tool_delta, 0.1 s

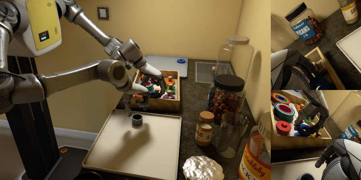R 1 501 750, 0 100 0, 84 0 54, 38, tips 12 13 134, 16 88 136, 7 47 80, -11 43 71. L 77 512 903, 0 100 0, -99 0 15, 51, tips 13 -15 134, 25 -82 135, 7 -84 135, -11 -46 62. Base. Camera 573, -1 48 88, 100 1 0

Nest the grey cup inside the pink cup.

R501500504500500500499t500500500i500500500m500500500r500500500 L500497502499500500485t500493499i500504499m500504499r499500500 B500500500
